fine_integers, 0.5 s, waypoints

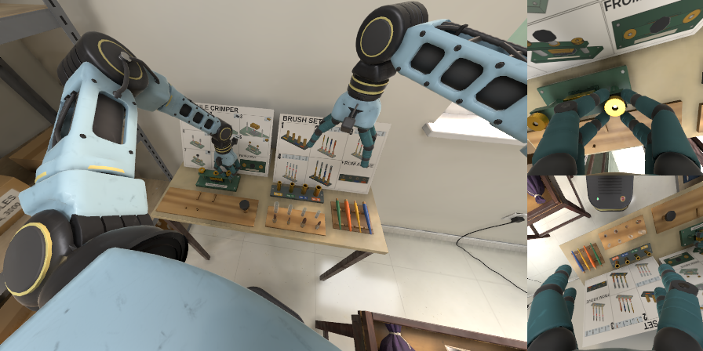R 487 46 368, 0 0 -100, 0 100 0, 112, tips 19 -66 131, 19 66 131, -19 66 131, -19 -66 131. L 454 410 83, 0 0 -100, 12 -99 0, 14, tips 18 15 131, 19 -15 131, -19 -15 131, -19 15 131. Base. Camera 120 41 661, 53 32 -78, 51 -86 0
48721,4583,36839,-2,-31396,30,11170,1857,-6585,13116,1857,6569,13122,-1857,6569,13121,-1857,-6570,13121,45358,40950,8278,-31358,-1812,71,1421,1835,1523,13149,1857,-1518,13131,-1857,-1529,13106,-1857,1524,13116,0,0,0

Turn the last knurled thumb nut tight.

48718,4588,36855,-2,-31403,29,11170,1857,-6583,13117,1857,6567,13123,-1857,6567,13123,-1857,-6567,13123,45398,40929,8253,-27634,-15009,65,1429,1836,1525,13093,1857,-1572,13116,-1857,-1520,13110,-1857,1576,13109,-14,4,2
